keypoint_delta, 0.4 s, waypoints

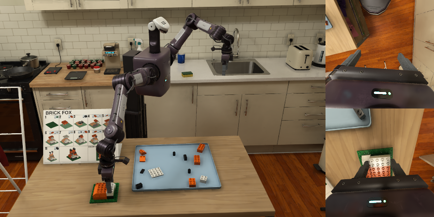R -264 932 1071, 0 100 0, 4 0 -100, 64. L 401 639 1837, 0 100 0, 30 0 95, 110. Base. Camera 993, -1 44 90, 100 2 0

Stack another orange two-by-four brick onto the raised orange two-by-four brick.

R537468522501499507500500495 L500500501 B500500500
